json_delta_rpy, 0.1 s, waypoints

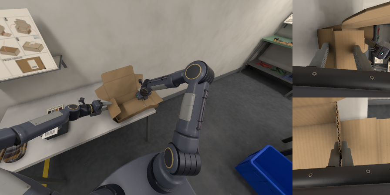R 565 -251 30, 40 3 -91, 7 -100 0, 2. L 559 11 84, 31 -77 -55, -9 -60 79, 50. Base. Camera 44 -35 664, 60 -30 -74, -45 -90 0

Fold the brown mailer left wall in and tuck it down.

{"right": {"position": {"x": 0.3, "y": 0.7, "z": 0.0}, "rotation": {"roll": 0.0, "pitch": 0.4, "yaw": -0.2}, "grip": 0.03}, "left": {"position": {"x": 1.1, "y": -12.2, "z": 2.9}, "rotation": {"roll": 2.9, "pitch": -0.2, "yaw": 0.9}, "grip": 0.45}, "base": {"forward": -0.1, "left": 0.0, "turn_left": 0.0}}
